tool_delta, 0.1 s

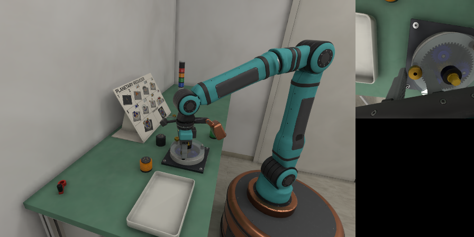R 41 467 665, 1 100 0, -7 0 100, 32. Camera 537, 1 42 91, 100 -4 0

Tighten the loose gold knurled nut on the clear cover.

R500500500499500500468
